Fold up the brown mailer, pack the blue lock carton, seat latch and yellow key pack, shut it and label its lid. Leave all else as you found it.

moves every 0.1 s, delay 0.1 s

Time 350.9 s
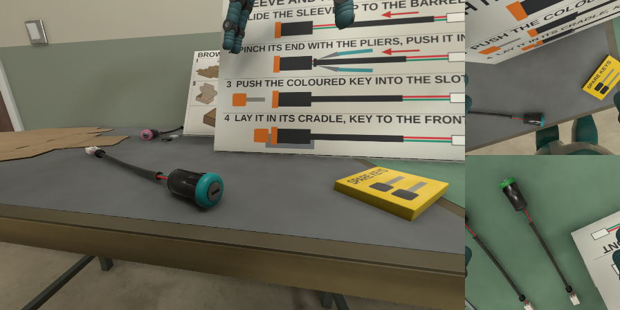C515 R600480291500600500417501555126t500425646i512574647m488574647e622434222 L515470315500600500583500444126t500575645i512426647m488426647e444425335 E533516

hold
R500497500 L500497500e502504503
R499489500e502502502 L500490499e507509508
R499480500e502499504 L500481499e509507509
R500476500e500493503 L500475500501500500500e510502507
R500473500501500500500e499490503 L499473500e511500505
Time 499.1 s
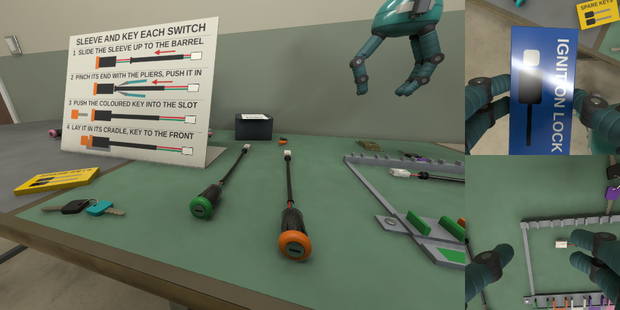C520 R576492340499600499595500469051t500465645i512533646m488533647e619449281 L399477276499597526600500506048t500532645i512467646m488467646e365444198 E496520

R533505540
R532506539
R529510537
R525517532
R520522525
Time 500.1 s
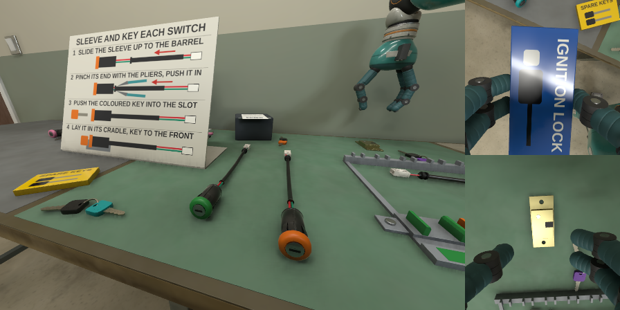C520 R600502367500600500595500470051t500465645i512533646m488533647e606455294 L399477276499597526600500506048t500532645i512467646m488467646e365444198 E496520

R499536499500499500500
R499541498
R499535497
R499530497
R499526497e504507497
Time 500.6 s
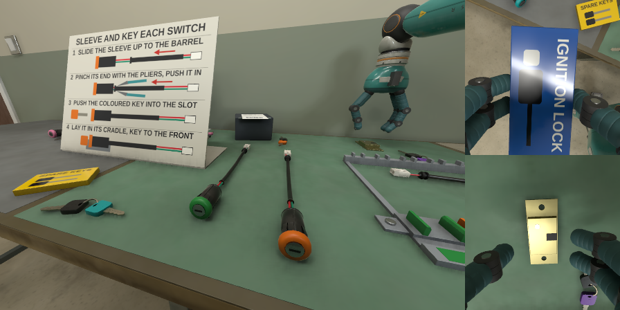C520 R599517367500600500596500471051t500465645i512533646m488533647e608462293 L399477276499597525600500506048t500532645i512467646m488467646e365444198 E496520

R499521498
R500515499
R499509499 Lt500471490
hold
R500504500
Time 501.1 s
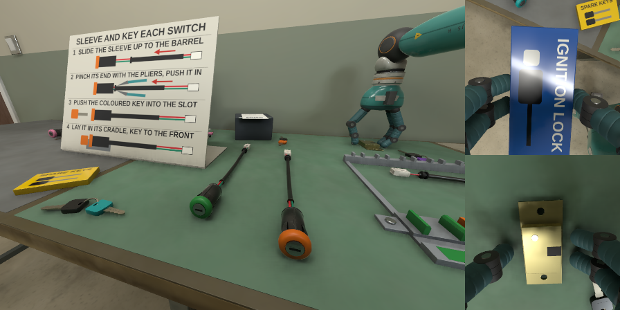C520 R599526366500600500596500471051t500465645i512533646m488533646e609465292 L399477276499597526600500506048t500532645i512467646m488467646e365444198 E496520

hold
Rt500504500i500496500m500497500
Rm500496500
Rt500504500i500496500
R499503500t500504500i500496500m500496500
Rt500504500i500496500m500496500
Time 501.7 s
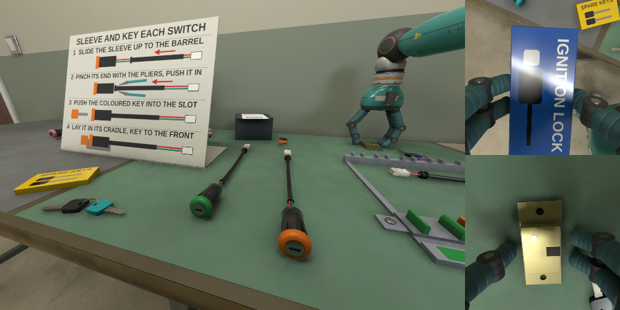C520 R599526366501600500596499471046t500468645i512531646m488531646e609465292 L399477276499597526600500506048t500532645i512467646m488467646e365444198 E496520

Rt500504500i500496500m500496500
Rt500504500i500501500m500501500
Rt500504500
Rt500504500
Rt500504500
Rt500504500
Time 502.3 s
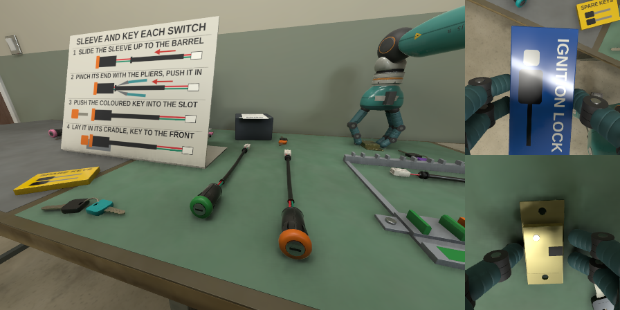C520 R599526366500600500596500471039t500475645i512531646m488531646e609465292 L399477276499597526600500506048t500532645i512467646m488467646e365444198 E496520

Rt500504500
Rt500504500
Rt500505500
Rt500505499i500497500m500497500
Rt500515494i500487498m500487498
Rt500524489i500479495m500479495
Rt500524488i500478494m500478494
